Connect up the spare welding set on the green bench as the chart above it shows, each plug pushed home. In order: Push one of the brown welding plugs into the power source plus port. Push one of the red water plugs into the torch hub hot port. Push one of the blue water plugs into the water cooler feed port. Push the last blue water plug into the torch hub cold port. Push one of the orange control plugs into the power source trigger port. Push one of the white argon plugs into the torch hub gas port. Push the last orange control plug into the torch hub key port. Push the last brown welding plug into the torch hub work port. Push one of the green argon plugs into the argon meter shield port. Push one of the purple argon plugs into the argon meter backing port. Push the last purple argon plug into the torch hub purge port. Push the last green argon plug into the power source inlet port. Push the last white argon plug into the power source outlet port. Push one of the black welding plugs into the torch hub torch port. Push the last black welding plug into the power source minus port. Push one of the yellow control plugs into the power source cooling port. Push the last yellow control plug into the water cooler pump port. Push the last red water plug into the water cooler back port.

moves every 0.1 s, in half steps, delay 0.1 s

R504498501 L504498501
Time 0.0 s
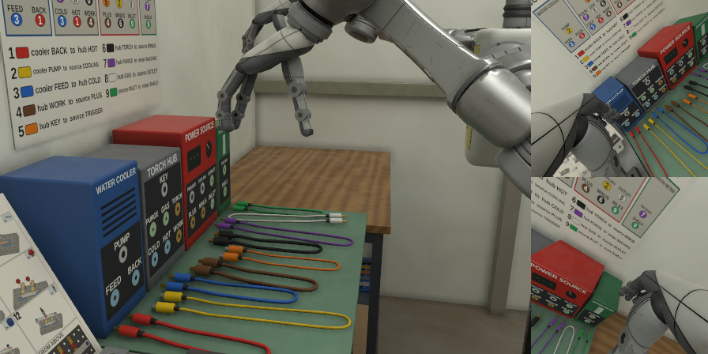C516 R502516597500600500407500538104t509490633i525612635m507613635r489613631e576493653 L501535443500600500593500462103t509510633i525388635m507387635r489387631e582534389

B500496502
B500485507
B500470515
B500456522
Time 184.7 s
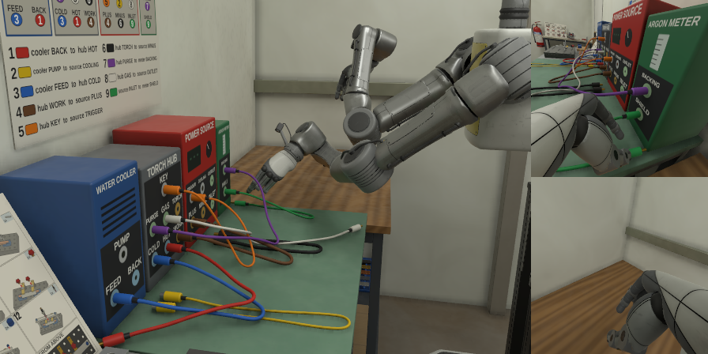C516 R566555711459591488479503598018t515527634i516575636m507547580r489543571e574571639 L487616623437575519527498596007t516467634i517432635m506453581r489456571e561578559

L468536503502498500500e483466521
L483532496e490478512
L495526495e495488509
L500518498e499492508
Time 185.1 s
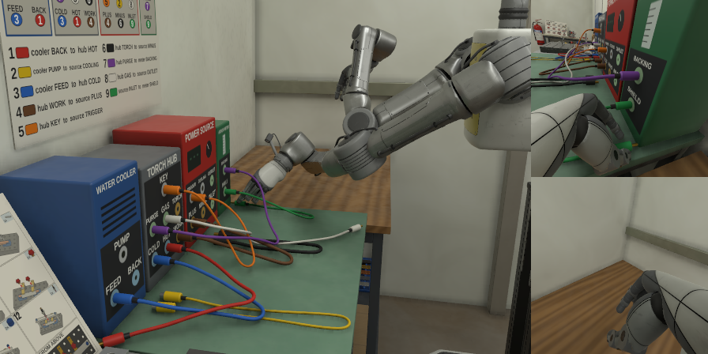C516 R566555710459591488479503598018t515527634i516575636m507547580r489543571e574571639 L482624623437575519526498596007t516467634i517432635m506453581r489456571e559573562

L502510500
hold
hold
hold
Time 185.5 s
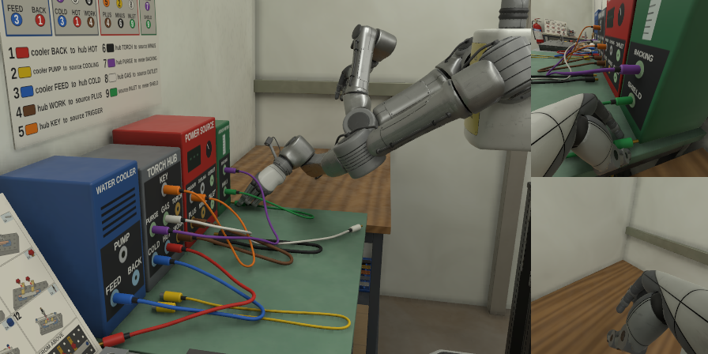C516 R566555710459591488479503598018t515527634i516575636m507547580r489543571e574571639 L482625624437575519526497596007t516467634i517432635m506453581r489456571e559573562

Lt500497500i500503500
Lt500496500i500505500
Li500505500
Lt501496500i500501500
Lt501486496i502515495m500500498r500500499
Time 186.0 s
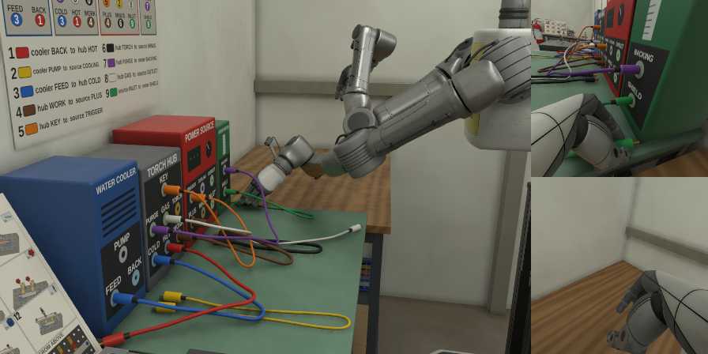C516 R566555710459591488479503598018t515527634i516575636m507547580r489543571e574571639 L482625624437575519526497596003t516464634i517435636m506453581r489456571e559573562

Lt503472488i505529486m500500496r500500497
Lt503471487i506530485
L502498500t502480492i504521491m500500497r500500497e510504511
Lt501483494i501517494m501500497r500500497e518512512
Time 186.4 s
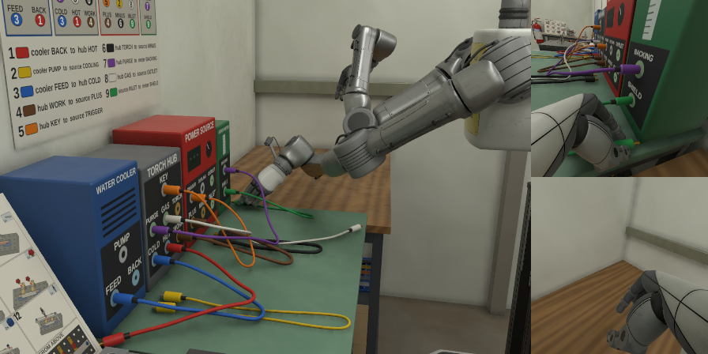C516 R566555710459591488479503598018t515527634i516575636m507547580r489543571e574571639 L482625624437575519526497596001t516462634i519438635m506453577r489456568e559573562

L504492497t501483494m501500497r500500497
L511468492t502482493m500500497r500500497
L521440491t502479492i504521491m500500497r500499497
L523414489t502481493i504519492m500500497r500499497
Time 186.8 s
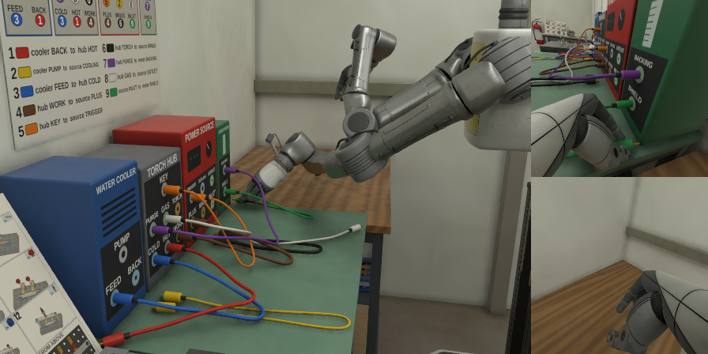C516 R565556711459591488479503598018t515527634i516575636m507547580r489543571e574571639 L485619623437575520527497596001t517462634i517438635m507453573r489456564e559575559

L519398489t502477491i504523490m500500497r500499497
L514390488t503473488i505526487m500500497e470470486
L512392486t504470486i502530484m500499497r500499498e474472490
L506404471t504466483i501533481e514516502
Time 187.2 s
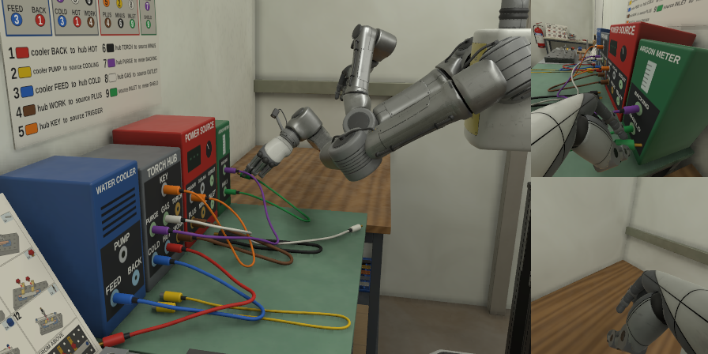C516 R566555711459591488479503598018t515527634i516575636m507547580r489543571e574571639 L488597621437575520527497596000t517462633i518438635m507453569r489455561e554571555

L498424446498498498500t505463480i507535479r500498499e553558515
L490452417498494498500t505463480e552564498
L483480397498494500500t505463481e528550468
L478496388498494500500t503469483i506529482e510538442
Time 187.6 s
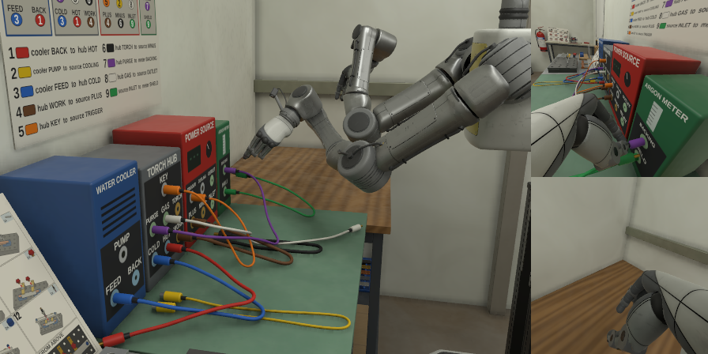C516 R566555711459591488479503598018t515527634i516575636m507547580r489543571e574571639 L486587606439577519526496597000t518455631i519445632m507452568r489453560e562582553

L478502388498494500500t503469483
L481520398498496500500t499505503i499492503m499501512r500504511
L485544411498496500500t500502503i499496503
L489572437m500500510r500502509
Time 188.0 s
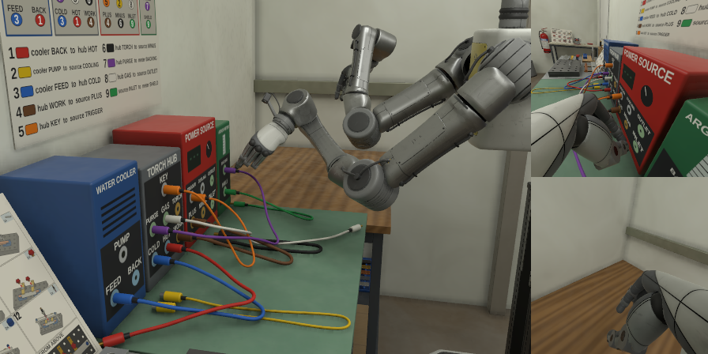C516 R566555710459591488479503598018t515527634i516575636m507547580r489543571e574571639 L482591585439578517523497597000t517457633i518441635m506453577r489457569e564589538

L495592466t500498501i499502501e525530466
L488590488t500497500i500504500e516518484
L486556498500500500500t501486495i502514494m500500499r500500499
Lt504471486i506529485m500500496r500500497
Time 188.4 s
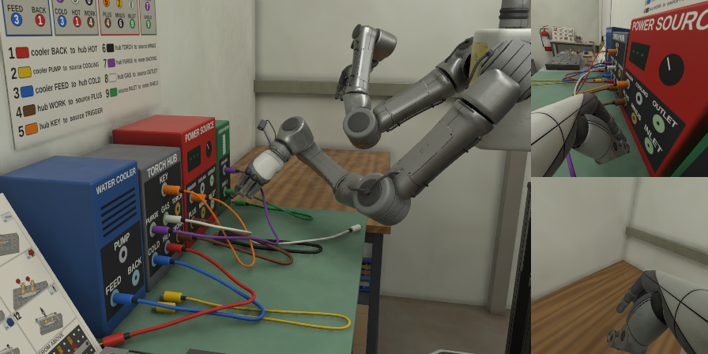C516 R566555710459591488479503598018t515527634i516575636m507547580r489543571e574572639 L479608581439578516522498598000t518455634i518443636m507453580r489457571e568594534

Lt504466483i507533482
L502496498t505476489i505524488m500500497r500500497
Lt503485493i503516493m500500497r500500497
Lt501495497i501507497m500500497r500500497
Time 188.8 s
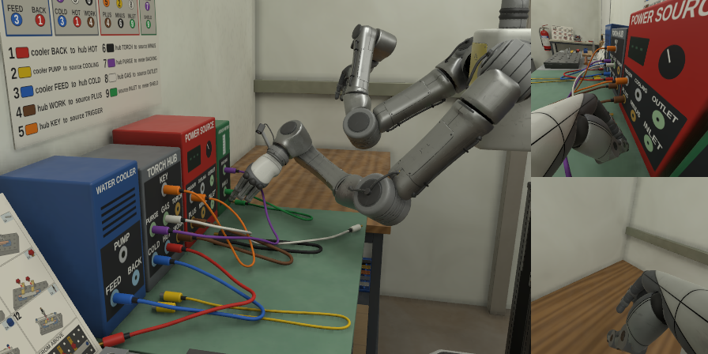C516 R566555710459591488479503598018t515527634i516575636m507547580r489543571e574571639 L479608581439578516522497597000t518454634i518444635m507453576r489456567e568594534

L502498500t500500499i501501500m500500497r500500497
L504476501t500501499i500499500r500500499
L507436505t499506500i500494501m500500502r500500502
L512410516t498512500i498488500m500500506r500500506
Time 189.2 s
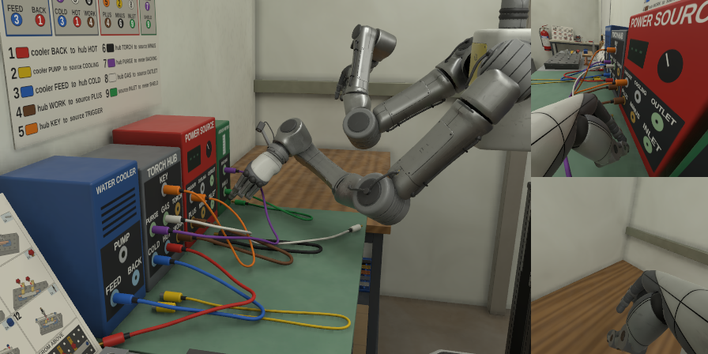C516 R565555710459591488479503598018t515527634i516575636m507547580r489543571e574571639 L479603581439577516522497597000t517457633i518442636m507453573r489457565e567593535

L521412535500502502500t498512501i498488501m500500506r500500506e475470534
L529426558500504502500m500501504e480470545
L533444574500504502500m500500502e493474564
L535466586500504502500t500501500i500499500e509482574
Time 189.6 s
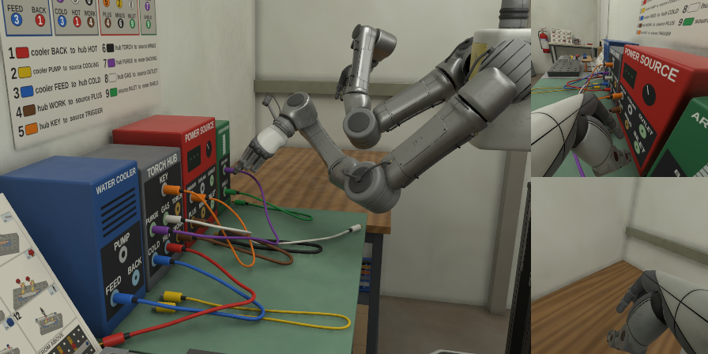C516 R566555710459591488479503598018t515527634i516575636m507547580r489543571e574572639 L484587593439577518525497597011t515469634i516430636m507453580r489457571e563587544

L538488592500506502500t500499500e516484570
L538508592500506502500e510482557
L537524588500506502500e500480540
L531546574500506502500e491482522
